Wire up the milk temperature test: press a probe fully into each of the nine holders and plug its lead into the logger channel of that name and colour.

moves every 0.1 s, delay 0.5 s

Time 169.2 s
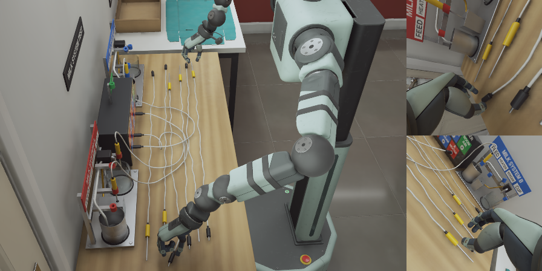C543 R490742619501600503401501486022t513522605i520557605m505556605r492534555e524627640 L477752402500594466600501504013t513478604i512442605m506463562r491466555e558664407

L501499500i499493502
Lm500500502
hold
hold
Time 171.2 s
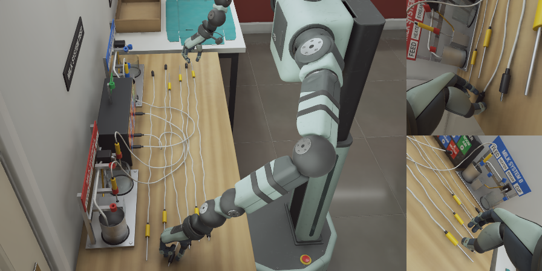C543 R490742619501600503401501486022t513522605i520557605m505556605r492534555e524627640 L478758403489594468596501470011t512478605i513444605m506463562r491466556e558665407

Lt501494500i501505500
Lt501494500i501505500
Li500502500
Lt502492498i501506498r500500499
Lt502486494i502513494m500500498r500500497
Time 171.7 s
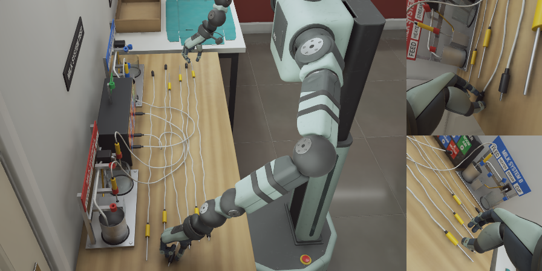C543 R490742619501600503401501486022t513522605i520557605m505556605r492534555e524627640 L478758403489594468596501471006t512474605i513448605m506463562r491466556e558665407

Lt503480491i503519491m500500497
Lt503481492i503518492
Lt502486495i501512495m500500497r500500498
Lt503485494i499514494m500500497r500500498
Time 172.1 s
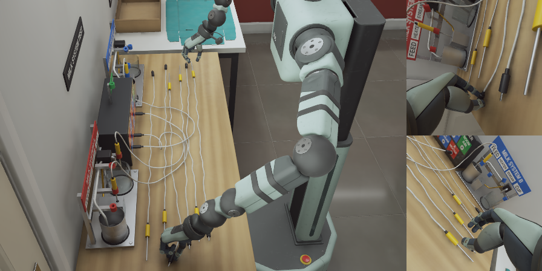C543 R490742619501600503401501486022t513522605i520557605m505556605r492534555e524627640 L478758403489594468596501471002t512472606i513450606m506463562r491466556e558665407

Lt505483493i501516493r500500498
Lt505486495i502513495m500500497r500500498
Lt504488496i500511496r500502498
hold
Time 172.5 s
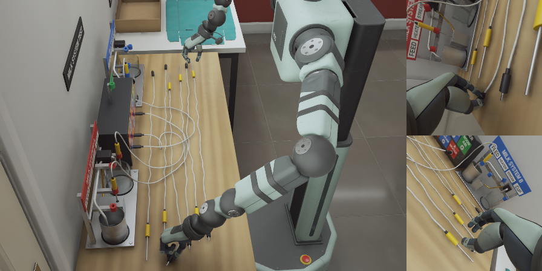C543 R490742619501600503401501486022t513522605i520557605m505556605r492534555e524627640 L478758403489594468596501471000t511470604i517452605m506463560r491466553e558665407

hold
Lt504488496i502511496
hold
hold
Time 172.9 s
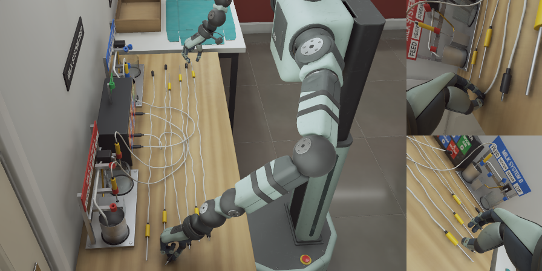C543 R490742619501600503401501486022t513522605i520557605m505556605r492534555e524627640 L478758403489594468596501471000t511469604i519453605m506463557r491466551e558665407

hold
hold
hold
hold
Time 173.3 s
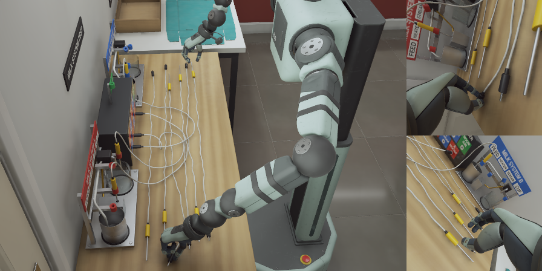C543 R490742619501600503401501486022t513522605i520557605m505556605r492534555e524627640 L478758403489594468596501471000t511470604i513452605m506463555r491468550e558665407

Lt502492498i501507498
Lt500498500i500502500
Lt500501500i500499500
hold
Lt501500499i500499499
Lt501501500i500499500
Lt501503500i500496500
Lt501506500i499493500m500500502r500499502
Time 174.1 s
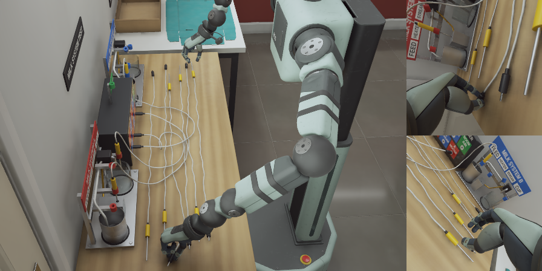C543 R490742619501600503401501486022t513522605i520557605m505556605r492534555e524627640 L478758403489594468596501471002t511471605i514451606m506463555r491468550e558665407

Lt501507500i498492500m500500504r500499504
Lt501506500r500498505
L501499500t501505500i499499500
L501498500m500500502
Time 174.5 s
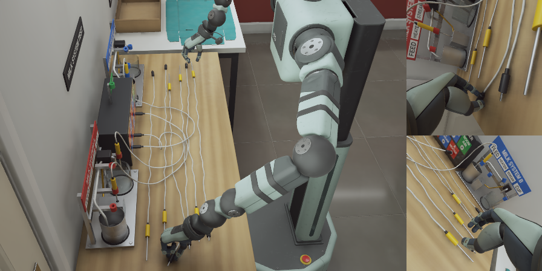C543 R490742619501600503401501486022t513522605i520557605m505556605r492534555e524627640 L478758403489594468596501471003t511473604i514450605m506463555r491468550e558665407

Lt501502500
L501498500t500499500m500500502r500500501
Lt500497500
Lm499500502
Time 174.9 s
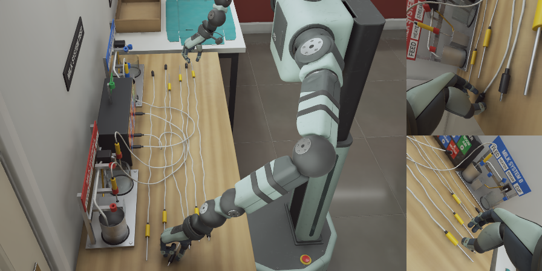C543 R490742619501600503401501486022t513522605i520557605m505556605r492534555e524627640 L478758403489594468596501471013t512478604i512442605m506463559r491467554e558665407

hold
hold
L500476500
L501455500
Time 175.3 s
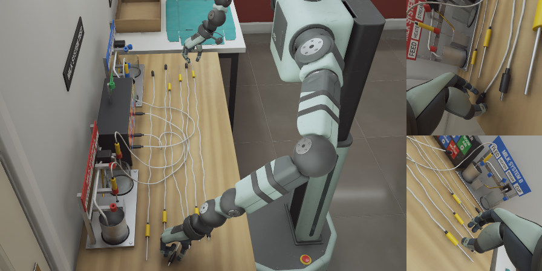C543 R490742619501600503401501486022t513522605i520557605m505556605r492534555e524627640 L478758403489594468596501471014t513480604i512443605m506464560r491466555e559665407

L502457500
L502471501
L500485501
L499494500
hold
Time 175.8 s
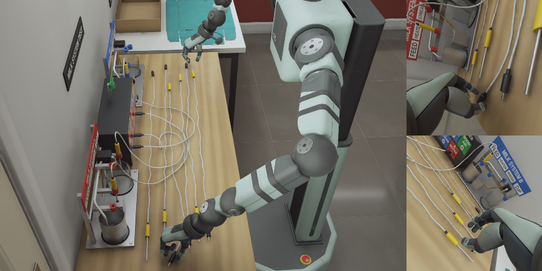C543 R490742619501600503401501486022t513522605i520557605m505556605r492534555e524627640 L478755403489594468596501471012t513478604i512443605m505464562r491466555e560663406

hold
hold
hold
hold
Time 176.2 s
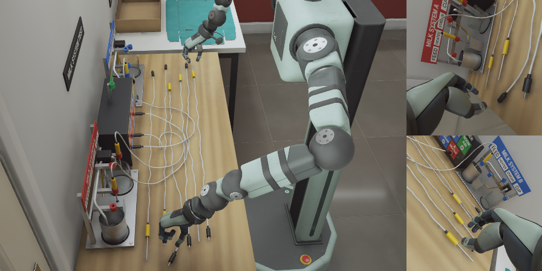C543 R490742619501600503401501486022t513522605i520557605m505556605r492534555e524627640 L478741403489594468596501471012t513478604i512443605m505464562r491466555e565657405

L502513501499503500500
L502526501499505500500
L502534500500505500500e488517504
L502534501500505500500
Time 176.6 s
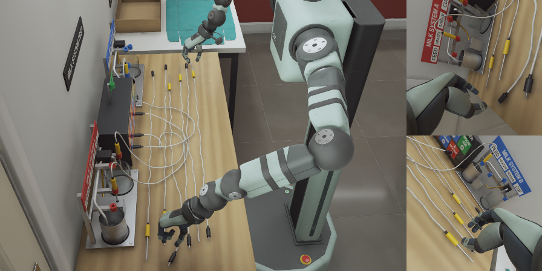C543 R490742619501600503401501486022t513522605i520557605m505556605r492534555e524627640 L478741403489594468596501471012t513478604i512443605m505464562r491466555e565657405

L503527501500503500500
L501515500
L502507500
hold
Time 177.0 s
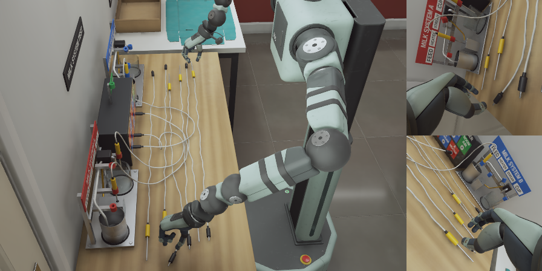C543 R490742619501600503401501486022t513522605i520557605m505556605r492534555e524627640 L478746403488594468594501467012t513478604i512443605m505464562r491466555e563659405

L501500501500501500500
hold
hold
hold
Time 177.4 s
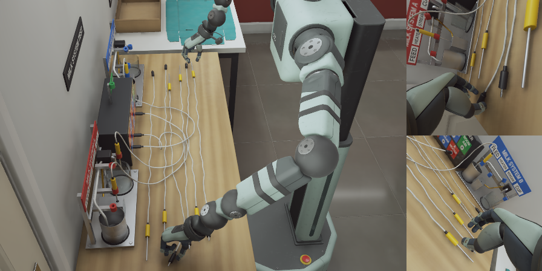C543 R490742619501600503401501486022t513522605i520557605m505556605r492534555e524627640 L478758403487594469593501463012t513478604i512443605m505464562r491466555e559665407

Lt501496500i501504500
hold
Li500504500
Lt501496500i500504500
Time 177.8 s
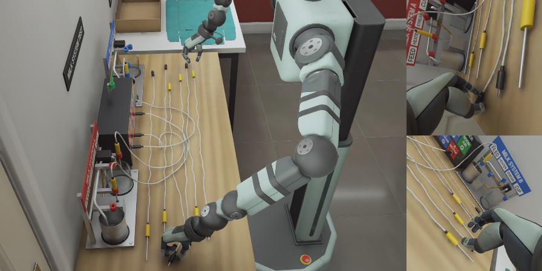C543 R490742619501600503401501486022t513522605i520557605m505556605r492534555e524627640 L479759403487594469592501462012t512478604i512443605m505464562r491466555e559665407

Lt501496500i500504500
Li500504500
Lt500496500i500504500
Lt500495500i500504500
Lt500499500i500501500
